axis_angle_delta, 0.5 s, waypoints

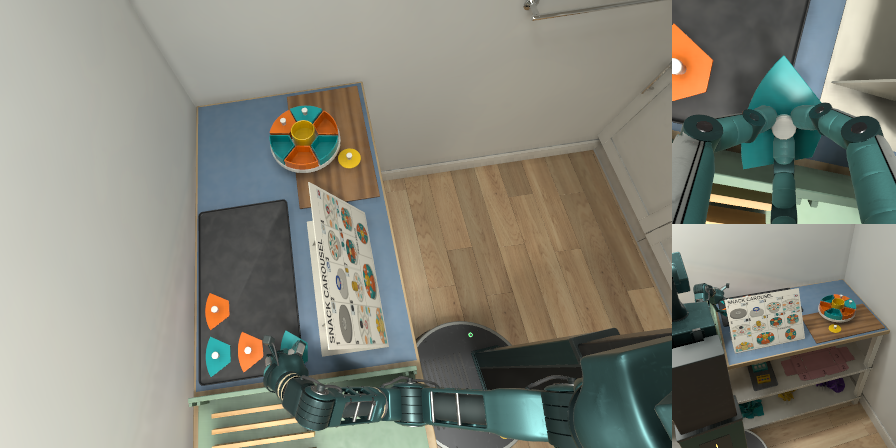R 587 -232 126, -3 -44 -90, -95 30 -11, 15, tips 0 -16 152, 13 8 152, -14 8 152. Base. Camera 425 -155 1117, -2 -37 -93, -97 21 -6

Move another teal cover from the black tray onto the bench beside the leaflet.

position: -8.7 9.0 3.8; rotation: -0.70 0.27 -0.66 14.8; gripper: 0.0; thumb: 0.0 0.8 -0.4; index: -1.1 -0.7 -0.6; middle: 0.8 -0.4 -0.4
